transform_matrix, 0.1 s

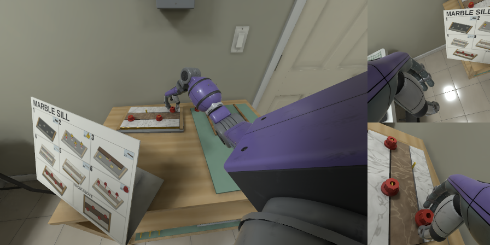R 587 -460 56, -2 -1 -100, 99 16 -2, 35, tips 15 22 124, 23 72 126, 6 72 125, -10 40 66. L 558 292 435, -37 20 -91, -79 44 42, 30, tips 15 -24 125, 23 -69 125, 6 -69 125, -10 -40 66. Base. Head -49 41. Camera 154 -63 459, 50 -56 -66, -75 -66 0
right matrix: -0.155 0.988 -0.018 0.587 0.988 0.155 -0.012 -0.460 -0.009 -0.020 -1.000 0.056; gripper: 0.035; thumb: 0.015 0.022 0.124; index: 0.023 0.072 0.126; middle: 0.006 0.072 0.125; ring: -0.010 0.040 0.066
left matrix: -0.486 -0.793 -0.367 0.558 -0.874 0.441 0.204 0.292 0.000 0.420 -0.908 0.435; gripper: 0.030; thumb: 0.015 -0.024 0.125; index: 0.023 -0.069 0.125; middle: 0.006 -0.069 0.125; ring: -0.010 -0.040 0.066
base: 0.000 0.000 0.000
head: -0.847 0.721

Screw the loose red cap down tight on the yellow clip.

right matrix: -0.551 0.834 -0.008 0.588 0.834 0.551 0.000 -0.459 0.005 -0.007 -1.000 0.058; index: 0.023 0.071 0.126; middle: 0.006 0.072 0.126; ring: -0.010 0.040 0.065
left middle: 0.006 -0.069 0.126
head: -0.845 0.721
